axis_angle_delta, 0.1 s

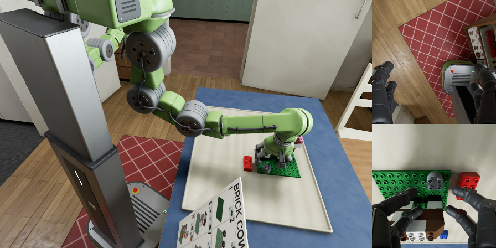R 280 -569 928, 26 14 -95, -49 87 0, 55, tips 18 -34 146, 18 37 146, -18 27 146, -18 -27 146. L 490 358 997, 0 0 -100, 0 -100 0, 126, tips 18 74 147, 18 -74 147, -18 -74 147, -18 74 147. Base. Camera -371 -637 1580, 62 44 -65, 58 -81 1

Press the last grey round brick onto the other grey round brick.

right position: 0.2 -0.1 5.1; rotation: 0.86 0.16 0.48 0.2; gripper: 4.7; thumb: 0.0 0.4 0.0; index: 0.0 -0.5 0.0; middle: 0.0 0.3 0.0; ring: 0.0 -0.2 0.0
left position: 0.0 0.0 0.0; rotation: -0.74 -0.67 -0.03 0.1
base: 0.0 0.0 0.0
